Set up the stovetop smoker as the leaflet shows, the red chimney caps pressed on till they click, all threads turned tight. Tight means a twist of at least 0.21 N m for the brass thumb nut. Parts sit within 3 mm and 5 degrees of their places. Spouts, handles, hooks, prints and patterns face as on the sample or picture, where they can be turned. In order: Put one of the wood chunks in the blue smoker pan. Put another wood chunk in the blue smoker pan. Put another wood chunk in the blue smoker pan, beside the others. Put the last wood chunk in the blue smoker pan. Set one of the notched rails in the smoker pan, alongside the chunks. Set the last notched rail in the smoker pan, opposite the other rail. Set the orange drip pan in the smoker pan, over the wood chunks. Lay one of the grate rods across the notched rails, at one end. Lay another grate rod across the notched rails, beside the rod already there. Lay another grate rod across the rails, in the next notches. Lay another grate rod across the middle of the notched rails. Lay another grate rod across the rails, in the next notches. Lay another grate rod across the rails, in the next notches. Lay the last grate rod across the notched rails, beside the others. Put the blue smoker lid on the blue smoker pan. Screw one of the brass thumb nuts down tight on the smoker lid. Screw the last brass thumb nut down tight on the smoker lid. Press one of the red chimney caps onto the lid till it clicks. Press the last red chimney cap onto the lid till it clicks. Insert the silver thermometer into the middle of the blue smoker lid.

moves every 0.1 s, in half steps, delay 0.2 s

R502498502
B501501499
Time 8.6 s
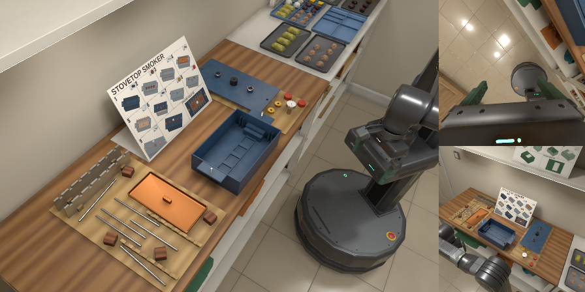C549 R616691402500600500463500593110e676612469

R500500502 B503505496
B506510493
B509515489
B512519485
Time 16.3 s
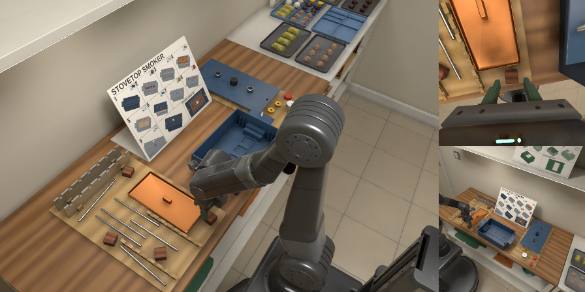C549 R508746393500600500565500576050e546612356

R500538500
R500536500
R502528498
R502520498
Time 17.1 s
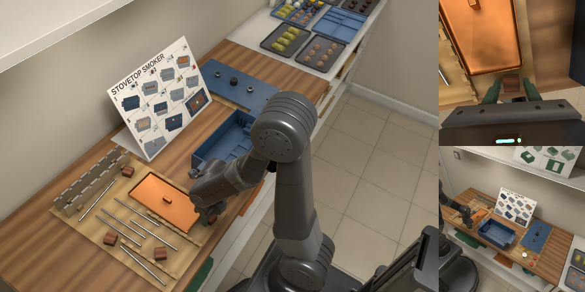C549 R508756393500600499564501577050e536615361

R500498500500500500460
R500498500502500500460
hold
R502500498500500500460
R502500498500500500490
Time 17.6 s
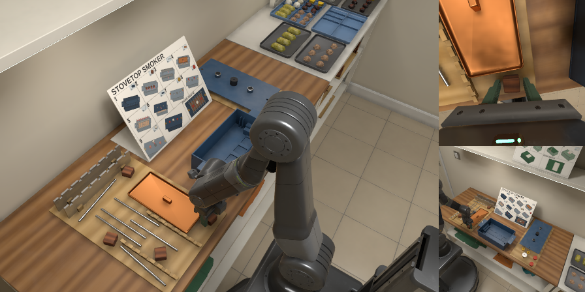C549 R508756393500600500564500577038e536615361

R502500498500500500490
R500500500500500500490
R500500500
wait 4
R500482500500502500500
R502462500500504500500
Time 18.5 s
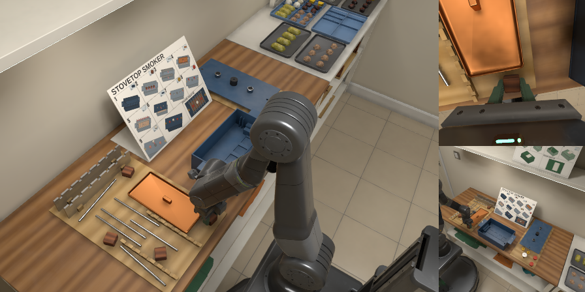C549 R508756393500600500564500577033e536615361

R505440505500514500500
R509426516500526500500
R515424536500534500500
R525434557500538500500
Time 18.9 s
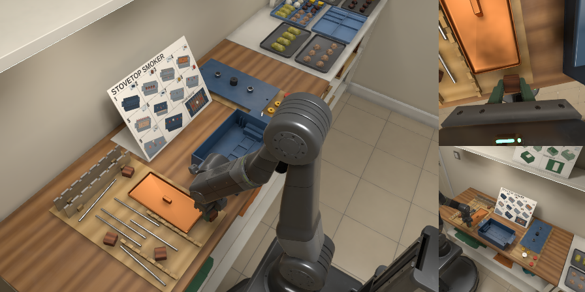C549 R508749394500600500568500574033e543612358

R530456576500538500500
R534476587500538498500
R535488592500536498500
R537494592500536498500
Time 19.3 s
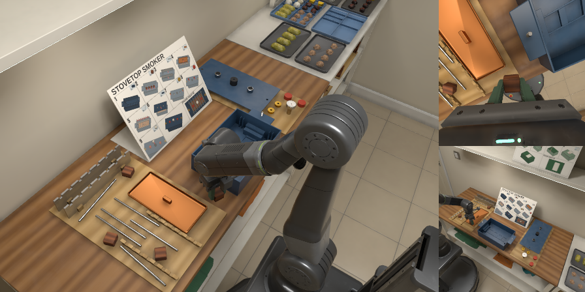C549 R513735405499600500585501553033e554610355

R537496592500538500500
R537496592502538500500
R537496594502536498500
R537496592500536498500
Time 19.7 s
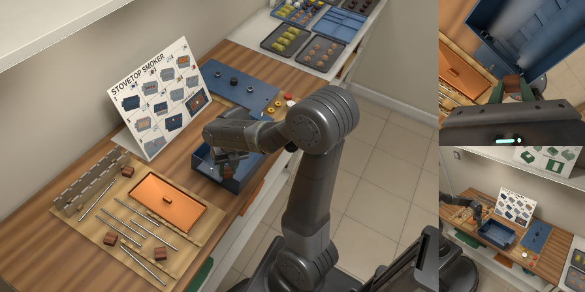C549 R521733425500600499596501527033e552612365

R535494592500538498500
R536494590502538500500
R536494590502536500500
R538494590500536500500
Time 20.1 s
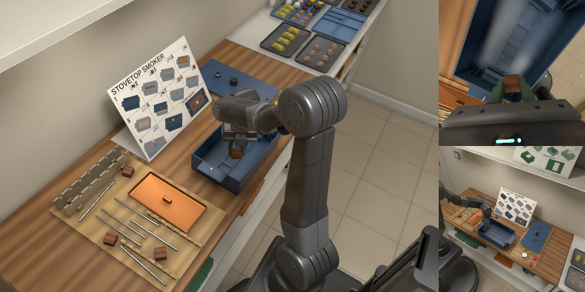C549 R528732442500600499600500503033e550615377

R538498590500538498500
R536504590502538498500
R532522581502536500500
R528538568502534500500
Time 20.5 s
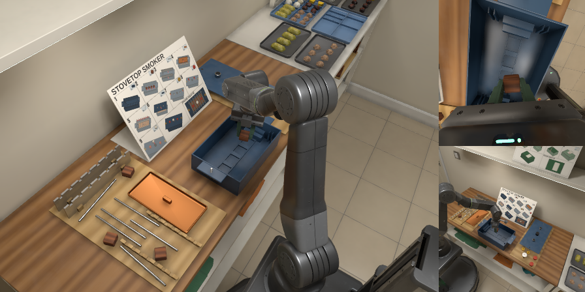C549 R537731465500600499596500472033e551620390

R519548543502528500500
R508548518502522500500
R501538504500512500500
R500526498500504498500
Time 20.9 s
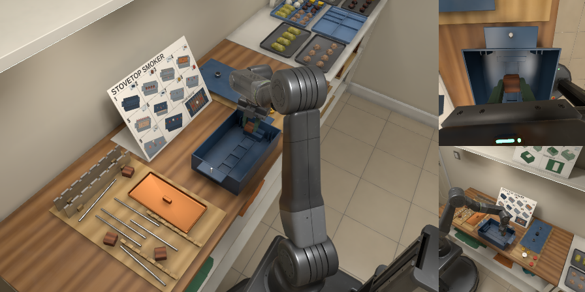C549 R543739480500600500586500449033e551628403

R500512498
hold
hold
hold
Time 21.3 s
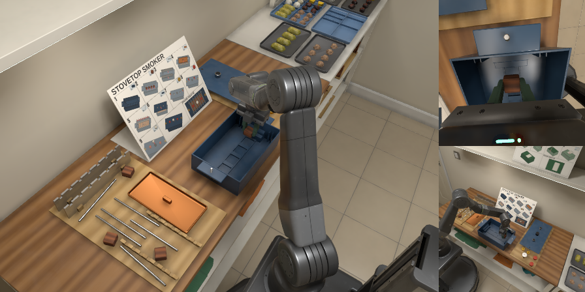C549 R543745481500600500583500444033e550631407

hold
hold
R501496496
R501496494
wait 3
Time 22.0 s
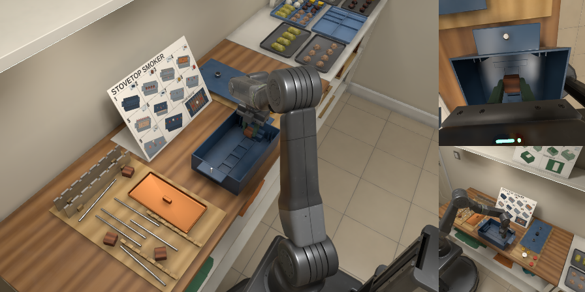C549 R543745480500600500583500444033e550630407

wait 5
R500510498
R500520498
R500528498
R500528498
R500530498
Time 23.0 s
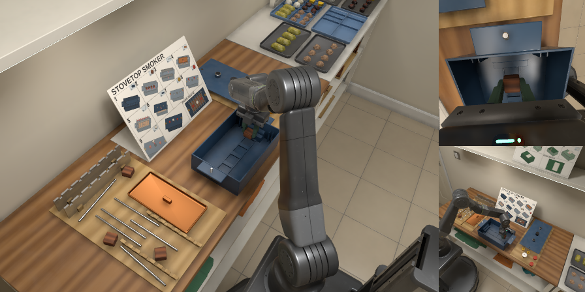C549 R543747480500600500583500444033e549631408

R500532498
R500526498
R500516498500500502511
R501508496
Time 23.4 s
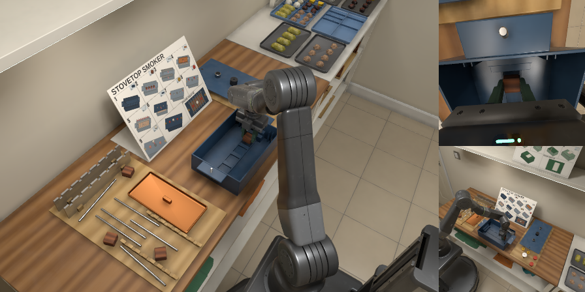C549 R543754480500600500583500444033e548634411

hold
R500498498
hold
hold
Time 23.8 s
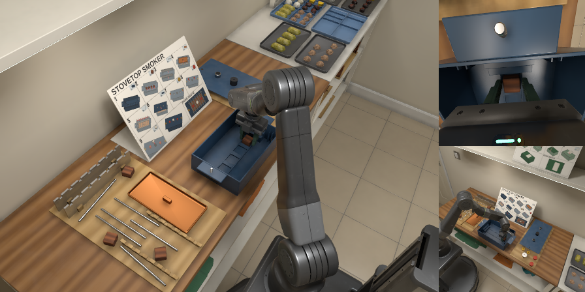C549 R543757480500600499583500444044e548635412

R500480498
R500460498502498500506
R497438495502488500500
R492424492500476500500
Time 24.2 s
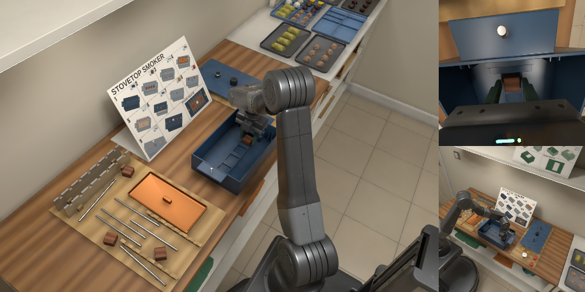C549 R543756480500600499583500444044e548635412

R474422486500468500500
R457430480500464500500
R439450472500464500500
R425472467500462500500
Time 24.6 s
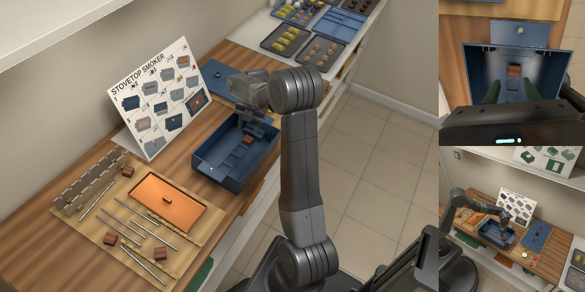C549 R539739479499600500592501461050e549629404

R420490464500462500500
R418498464500462500500
R418502462500462500500
R418504462500462500500
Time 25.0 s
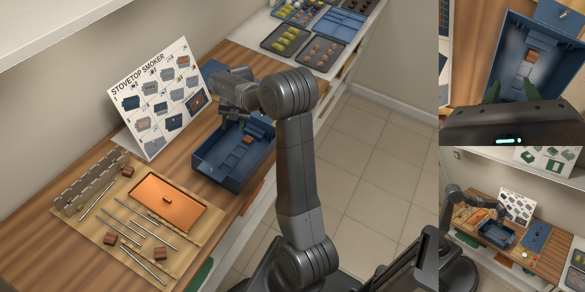C549 R523734472500600500599500488050e544625397

R418502464500464500500
R418502464500464500500
R418502462500462502500
R418502464500462502500
